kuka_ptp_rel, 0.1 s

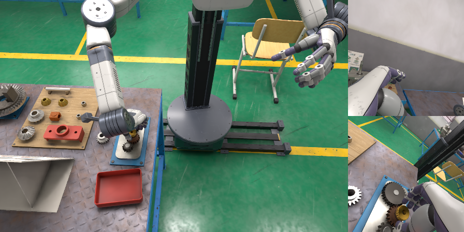R joints 72 46 -100 53 110 -97 -155, 493 -411 838, 0 0 -100, -94 34 0, 36, tips 16 22 125, 22 74 125, 4 72 125, -13 71 122, -27 73 110. L joints 42 22 -28 107 -123 48 -132, 603 -4 1183, 9 -89 -44, -93 8 -36, 96, tips 15 12 123, 21 -106 124, 4 -106 125, -13 -107 122, -28 -104 102. Torso joints 752. Base. Camera 1004 -337 1547, -62 10 -78, 15 99 0

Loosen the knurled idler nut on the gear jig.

R: PTP_REL {A1 -0.41, A2 2.95, A3 0.21, A4 1.95, A5 4.81, A6 4.80, A7 8.66}
R: GRIP(38.2)
L: PTP_REL {A1 0.09, A2 0.05, A3 0.06, A4 0.02, A5 0.10, A6 0.08, A7 0.04}
SET_torso({t1 -1.0})
